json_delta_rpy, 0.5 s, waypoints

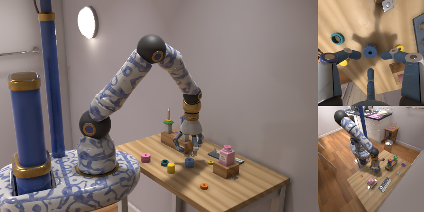R 457 29 64, 0 1 -100, 78 -62 0, 50, tips 0 -33 134, 28 16 134, -29 16 134. Base. Camera -187 -1230 725, 35 88 -31, 93 -37 0

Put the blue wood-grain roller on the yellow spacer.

{"arm": {"position": {"x": -0.9, "y": -1.0, "z": -52.6}, "thumb": {"thumb_x": 0.0, "thumb_y": -0.1, "thumb_z": 0.4}, "index": {"index_x": 0.2, "index_y": 0.1, "index_z": 0.1}, "middle": {"middle_x": -0.1, "middle_y": -0.2, "middle_z": 0.5}}}
